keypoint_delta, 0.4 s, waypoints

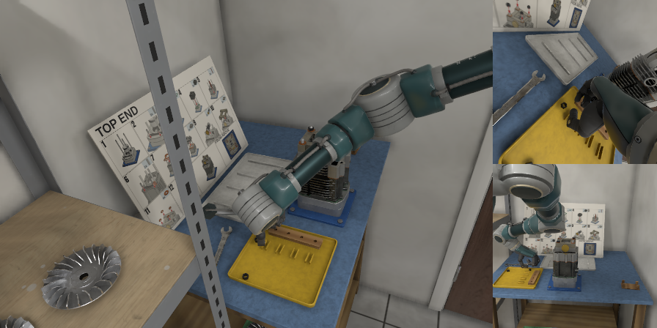R -23 619 592, 2 100 5, 14 -5 99, 6, tips 17 32 106, 18 63 108, 7 43 75, -10 40 66, -22 39 59. Base. Camera 1443, -6 57 82, 99 10 0

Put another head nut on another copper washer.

R485514500499499507499499497t500501499i500500500m500500499r500500499l500499500 B500500500
